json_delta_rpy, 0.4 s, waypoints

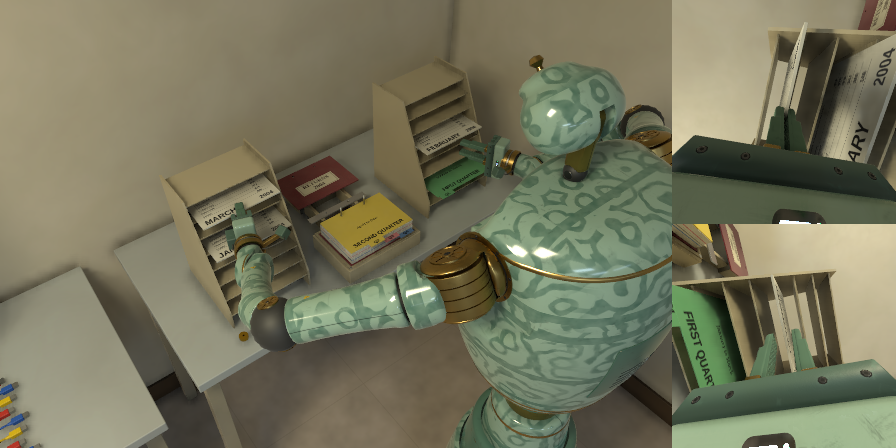R 581 -325 994, 93 36 -1, 1 0 100, 22. L 667 333 1075, 94 -34 1, 0 -1 -100, 3. Base. Camera -390 722 2041, 62 -38 -69, -57 -82 -6

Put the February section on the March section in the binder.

{"right": {"position": {"x": -0.2, "y": -0.1, "z": 0.1}}, "left": {"position": {"x": -68.9, "y": 1.0, "z": 5.7}, "rotation": {"roll": -0.1, "pitch": -0.1, "yaw": 0.0}, "grip": 0.00}, "base": {"forward": 0.0, "left": -0.1, "turn_left": 0.0}}
